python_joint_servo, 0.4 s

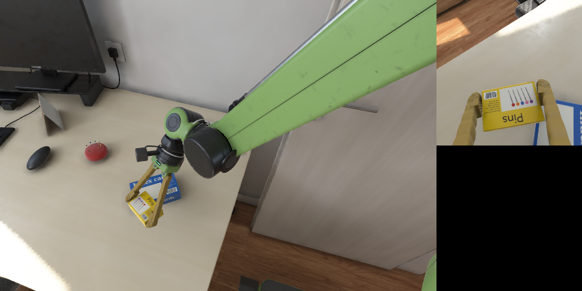R joints -61 27 146 39 91 88, 184 586 831, -58 29 -76, 45 89 0, 84. Torso joints 141. Camera -33 339 1373, 68 16 -72, 29 -96 5
arm.servo_j([-1.063, 0.475, 2.550, 0.689, 1.588, 1.538])
arm.gripper.move(0.084)
torso.move(0.141)

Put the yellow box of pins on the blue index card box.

arm.servo_j([-1.001, 0.468, 2.539, 0.682, 1.447, 1.702])
arm.gripper.move(0.075)
